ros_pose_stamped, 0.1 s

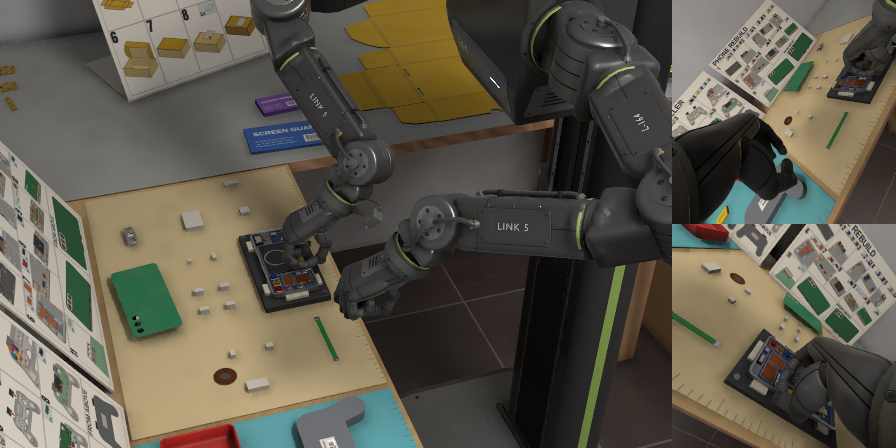R 411 36 26, 0 0 -100, 99 -10 0, 0, tips 15 34 90, 16 42 91, 5 36 59, -8 34 53, -18 33 48. L 396 271 127, 0 0 -100, -92 38 0, 1, tips 14 -29 91, 15 -49 92, 6 -36 62, -8 -34 55, -18 -33 49. Base. Camera 749 1248 1084, -24 -75 -61, -95 31 0
right_pose: {position: {x: 0.4107, y: 0.0358, z: 0.0263}, orientation: {x: 0.742, y: 0.671, z: 0.000, w: 0.000}}
right_gripper: {position: 0.0000}
right_thumb: {thumb_x: 0.0146, thumb_y: 0.0337, thumb_z: 0.0902}
right_index: {index_x: 0.0164, index_y: 0.0415, index_z: 0.0910}
right_middle: {middle_x: 0.0054, middle_y: 0.0362, middle_z: 0.0591}
right_ring: {ring_x: -0.0081, ring_y: 0.0335, ring_z: 0.0528}
right_little: {little_x: -0.0180, little_y: 0.0330, little_z: 0.0483}
left_pose: {position: {x: 0.3964, y: 0.2712, z: 0.1274}, orientation: {x: 0.555, y: -0.832, z: 0.003, w: 0.000}}
left_gripper: {position: 0.0009}
left_thumb: {thumb_x: 0.0142, thumb_y: -0.0292, thumb_z: 0.0908}
left_index: {index_x: 0.0151, index_y: -0.0492, index_z: 0.0922}
left_middle: {middle_x: 0.0056, middle_y: -0.0362, middle_z: 0.0623}
left_ring: {ring_x: -0.0079, ring_y: -0.0337, ring_z: 0.0553}
left_little: {little_x: -0.0183, little_y: -0.0328, little_z: 0.0495}
base: {forward: 0.0000, left: 0.0000, turn_left: 0.000}

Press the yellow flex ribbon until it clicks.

right_pose: {position: {x: 0.4107, y: 0.0357, z: 0.0217}, orientation: {x: 0.742, y: 0.671, z: 0.000, w: 0.000}}
right_thumb: {thumb_x: 0.0163, thumb_y: 0.0436, thumb_z: 0.0844}
right_index: {index_x: 0.0179, index_y: 0.0334, index_z: 0.0853}
right_middle: {middle_x: 0.0054, middle_y: 0.0362, middle_z: 0.0570}
right_ring: {ring_x: -0.0081, ring_y: 0.0336, ring_z: 0.0512}
right_little: {little_x: -0.0170, little_y: 0.0340, little_z: 0.0464}
left_pose: {position: {x: 0.3964, y: 0.2714, z: 0.1274}, orientation: {x: 0.555, y: -0.832, z: 0.003, w: 0.000}}
left_gripper: {position: 0.0007}
left_thumb: {thumb_x: 0.0143, thumb_y: -0.0295, thumb_z: 0.0908}
left_index: {index_x: 0.0147, index_y: -0.0490, index_z: 0.0920}
left_middle: {middle_x: 0.0056, middle_y: -0.0362, middle_z: 0.0625}
left_ring: {ring_x: -0.0079, ring_y: -0.0338, ring_z: 0.0548}
left_little: {little_x: -0.0181, little_y: -0.0329, little_z: 0.0488}
base: {forward: 0.0000, left: 0.0001, turn_left: 0.000}
